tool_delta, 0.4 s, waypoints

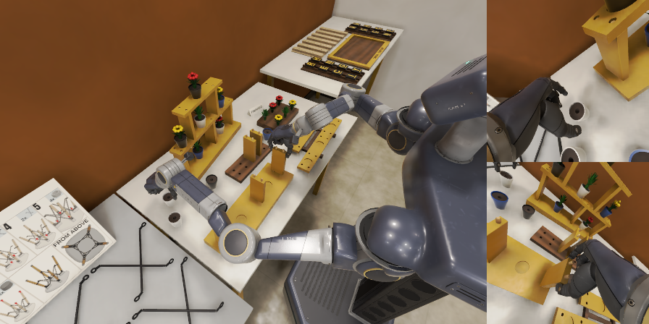R 127 689 673, 0 100 0, -81 0 58, 36, tips 15 10 124, 15 77 125, 6 45 62, -10 43 56, -22 42 51. L -312 765 539, 1 100 0, 84 -1 -54, 50, tips 15 -2 124, 15 -91 126, 6 -44 74, -10 -40 66, -22 -39 59. Base. Camera 846, -2 74 67, 100 2 0

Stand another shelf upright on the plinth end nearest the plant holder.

R500499510500500500484t501520497i502480496m500499501r500500500l500500500 L500500500500500500499t500500500i500500500m500500500r500499499l500500500 B500500500
